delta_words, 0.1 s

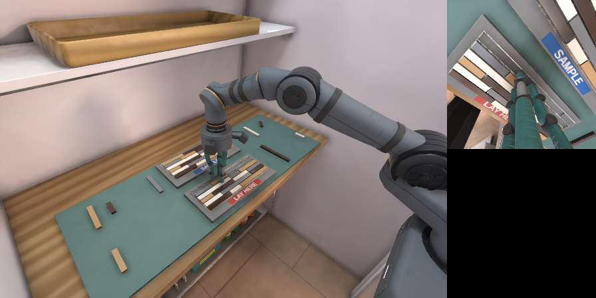R 2 567 577, 5 100 -6, -69 8 72, 24. Camera 612, 2 61 79, 100 -4 0

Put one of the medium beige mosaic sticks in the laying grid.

R left 1 down 1 away 1 tipaway 0 open 11
